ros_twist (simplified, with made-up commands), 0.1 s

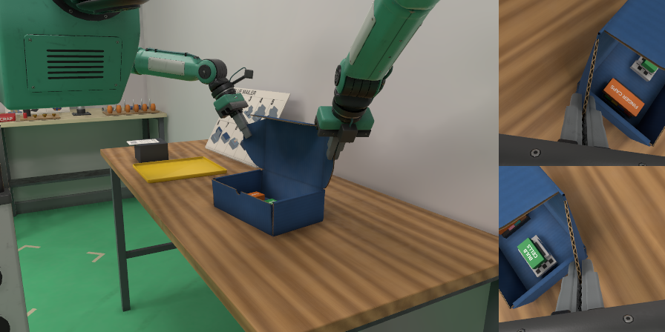R 579 -166 182, 23 51 -83, 89 -45 -3, 2. L 564 161 182, 29 -48 -83, -83 -55 3, 2. Base. Camera -101 -846 392, 54 81 -25, 83 -55 0

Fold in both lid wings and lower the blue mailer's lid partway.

right_twist: {linear: {x: -0.052, y: 0.023, z: 0.001}, angular: {x: -0.04, y: -0.09, z: -0.71}}
right_gripper: {position: 0.000}
left_twist: {linear: {x: -0.046, y: -0.022, z: -0.009}, angular: {x: 0.03, y: -0.08, z: 0.70}}
left_gripper: {position: 0.000}
cmd_vel: {linear: {x: 0.000, y: 0.000}, angular: {z: 0.00}}
